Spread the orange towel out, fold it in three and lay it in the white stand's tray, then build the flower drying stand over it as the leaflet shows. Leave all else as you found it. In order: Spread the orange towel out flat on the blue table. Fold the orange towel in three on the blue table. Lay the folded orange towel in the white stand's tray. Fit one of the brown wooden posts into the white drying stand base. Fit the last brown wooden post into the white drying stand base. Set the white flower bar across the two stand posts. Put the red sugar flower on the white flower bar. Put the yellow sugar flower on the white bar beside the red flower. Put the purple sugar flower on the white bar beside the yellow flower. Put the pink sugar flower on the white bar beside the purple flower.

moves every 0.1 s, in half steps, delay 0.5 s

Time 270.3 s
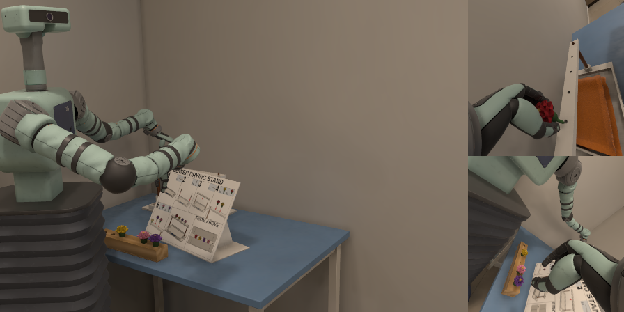C513 R437616646481596519445473579015t513520604i513559605m506536562e425583557 L420628827500600499402500480021t511481604i520448605m505447605e361588763

hold
hold
hold
hold
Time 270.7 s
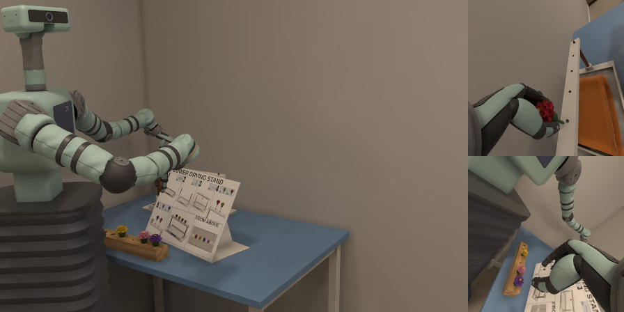C513 R437616646481596519445473579015t513520604i513559605m506536562e425583557 L420628827500600500402500480020t512480604i520447605m505447605e361588763

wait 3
L498496496
L500498496498500498500
L502500496
L502502496498500498500
L500502496498500496500
L498504496496500496500
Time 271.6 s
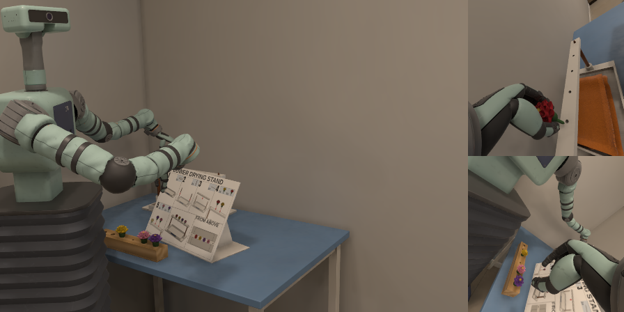C513 R437616646481596519445473579015t513520604i513559605m506536562e425583557 L420628827500600500402500479020t512480604i520447605m505447605e360588762

L496506496
L496506498t502497500i499504499
L496506498
L498504498
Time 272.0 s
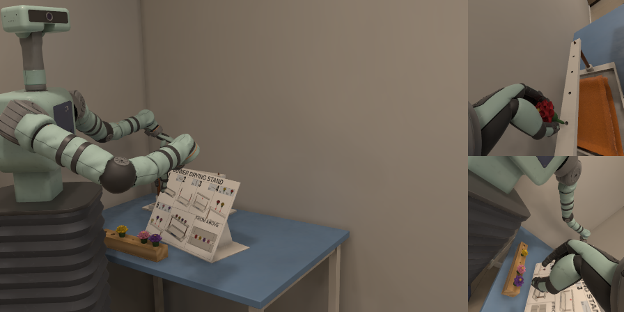C513 R437616646481596519445473579015t513520604i513559605m506536562e425583557 L421629827502600498402502479020t512480604i520447605m505447605e361589762

L498504498
L498506498
L498506496
L496506496
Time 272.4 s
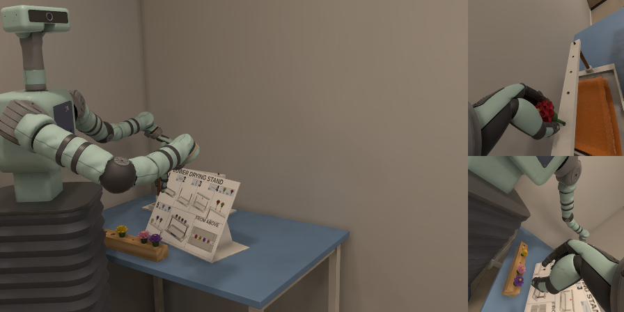C513 R437616646481596519445473579015t513520604i513559605m506536562e425583557 L421632827503600497402503479020t512480604i520448605m505447605e362589762

L496506498
L498504498
L498504498t500496499i500503499m501501500
L498506498
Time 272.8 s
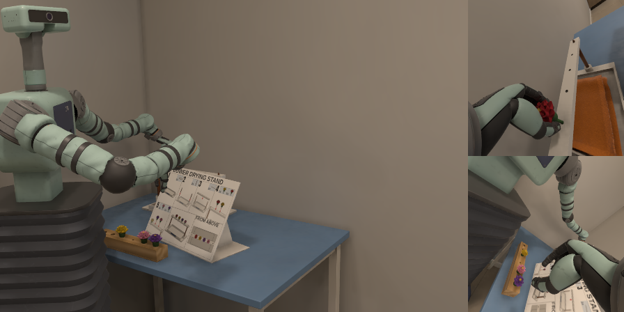C513 R437616646481596519445473579015t513520604i513559605m506536562e425583557 L421634827503600497402503479021t513481604i520448605m505447604e363589762

L498506496
L498504496
L496504498
L496506498
